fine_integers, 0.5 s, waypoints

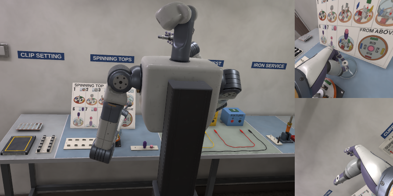R 570 -32 1430, 50 86 12, 86 -51 8, 96, tips 15 -12 123, 21 106 124, 4 106 125, -13 107 122, -28 104 102. L 529 226 849, 35 -25 -90, -65 -76 -4, 5, tips 16 -38 124, 14 -73 125, 6 -44 71, -10 -40 62, -21 -39 56. Base. Camera -884 260 1594, 92 -14 -35, -13 -99 8
56975,-3193,143042,-14584,-9235,-17168,9600,1494,-1202,12307,2112,10564,12424,394,10633,12532,-1255,10668,12163,-2814,10436,10223,52904,22602,84863,27693,-10424,6389,527,1629,-3806,12428,1445,-7294,12544,597,-4372,7095,-1019,-4045,6241,-2118,-3920,5640,0,0,0

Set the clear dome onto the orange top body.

56996,-3213,142986,-14590,-9232,-17165,9600,1492,-1201,12307,2112,10562,12425,393,10631,12533,-1256,10666,12164,-2814,10435,10224,52705,22628,86463,27725,-10388,6290,0,1530,-4398,12230,1552,-6454,12465,600,-4376,6684,-1017,-4145,5949,-2133,-4053,5377,2,20,-1
